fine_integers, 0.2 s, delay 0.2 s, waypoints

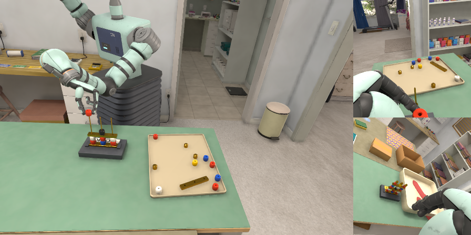R 406 4 474, 0 0 -100, 100 0 0, 81, tips 13 -10 103, 18 89 104, 3 90 105. L 538 391 165, 41 49 -77, 77 -64 0, 8, tips 12 -25 104, 13 -52 106, 6 -38 54. Base. Camera 882 936 536, -73 -44 -53, -56 82 9
40562,365,47381,22215,22212,32,8060,1259,-1033,10330,1784,8897,10428,338,8962,10529,53833,39095,16531,-24569,-11463,-8919,763,1247,-2458,10445,1279,-5161,10610,550,-3802,5361,0,0,0

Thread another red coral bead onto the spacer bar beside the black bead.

40577,296,47379,22215,22230,-23,8060,1258,-1031,10331,1785,8896,10429,337,8961,10529,53761,39073,14239,-24568,-11402,-8916,0,1349,-3253,10215,1392,-4230,10345,548,-3800,5347,-5,-5,4
